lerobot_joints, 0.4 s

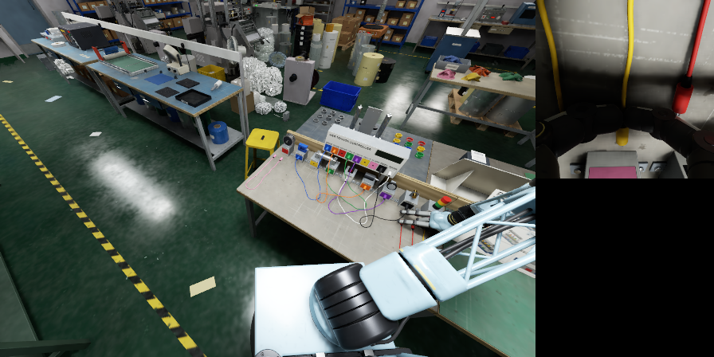R joints 74 55 9 95 11 24 -135, 395 -653 5, 23 -3 -97, 54 84 11, 0, tips 0 -14 157, 30 119 162, 0 8 160, -30 121 160. Torso joints 544. Base. Camera 17 200 902, 65 -3 -76, -5 -100 0
{"j1.pos": 73.8, "j2.pos": 54.7, "j3.pos": 9.2, "j4.pos": 95.5, "j5.pos": 11.0, "j6.pos": 24.3, "j7.pos": -135.4, "grip.pos": 0, "thumb_x.pos": 0.0, "thumb_y.pos": -13.8, "thumb_z.pos": 157.5, "index_x.pos": 30.3, "index_y.pos": 118.9, "index_z.pos": 161.6, "middle_x.pos": 0.0, "middle_y.pos": 8.3, "middle_z.pos": 160.3, "ring_x.pos": -30.3, "ring_y.pos": 121.0, "ring_z.pos": 160.4, "t1.pos": 543.8, "forward.pos": 0.0, "left.pos": 0.0, "turn_left.pos": 0.0}

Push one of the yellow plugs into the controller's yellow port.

{"j1.pos": 74.0, "j2.pos": 52.4, "j3.pos": 8.9, "j4.pos": 97.9, "j5.pos": 10.5, "j6.pos": 23.6, "j7.pos": -135.2, "grip.pos": 0, "thumb_x.pos": 0.0, "thumb_y.pos": -10.7, "thumb_z.pos": 156.4, "index_x.pos": 30.3, "index_y.pos": 111.2, "index_z.pos": 167.4, "middle_x.pos": 0.0, "middle_y.pos": 1.7, "middle_z.pos": 156.6, "ring_x.pos": -30.3, "ring_y.pos": 116.2, "ring_z.pos": 164.4, "t1.pos": 543.6, "forward.pos": 0.0, "left.pos": 0.0, "turn_left.pos": 0.0}
